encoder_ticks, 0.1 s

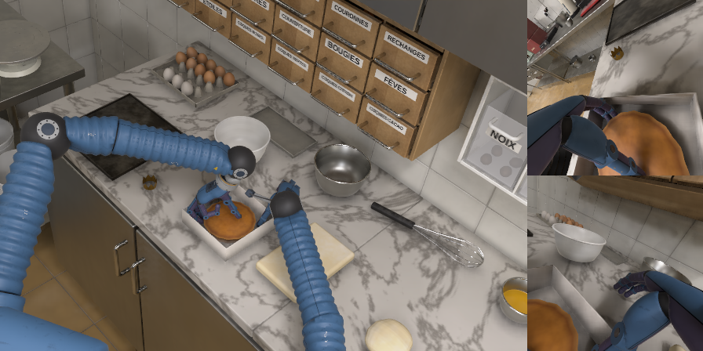R joints 97 7 -79 68 -116 51 -125, 927 259 27, 2 41 -91, 94 30 16, 116, tips 15 -27 139, 23 111 142, 6 111 142, -11 112 137. L joints -45 143 48 89 -64 96 -7, 784 323 33, 17 -18 -97, 68 -69 25, 90, tips 15 12 144, 23 -93 142, 6 -94 142, -8 -31 71. Torso joints 224. Camera -82 -590 1430, 54 48 -70, 72 -69 9
3149,2122,1144,2821,729,2623,620,116,15,-27,139,23,111,142,6,111,142,-11,112,137,1538,3678,2589,3064,1325,3140,1963,90,15,12,144,23,-93,142,6,-94,142,-8,-31,71,224

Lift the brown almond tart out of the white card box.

3146,2122,1148,2817,738,2618,612,116,15,-27,139,23,111,142,6,111,142,-11,111,137,1536,3681,2593,3062,1326,3126,1966,90,14,12,143,24,-92,142,7,-93,142,-8,-31,70,224
